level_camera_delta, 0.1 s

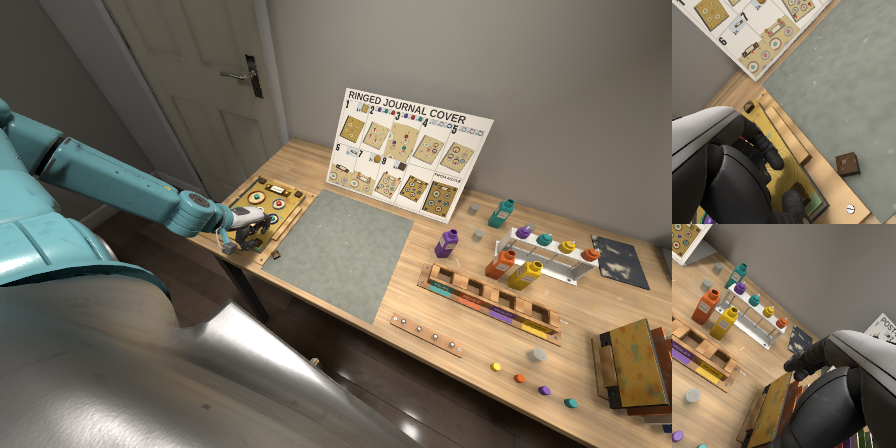R 446 368 40, 0 100 0, 56 0 83, 96, tips 15 -12 123, 21 106 124, 4 106 125. L -209 552 396, 0 100 0, -52 0 -85, 14, tips 18 -26 107, 17 -68 108, 6 -44 74. Base. Head 34 51. Camera 598, 0 78 63, 100 0 0

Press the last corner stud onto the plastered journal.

R500500500500500500500 L513497493500516500500t500500500i500500500m500500500
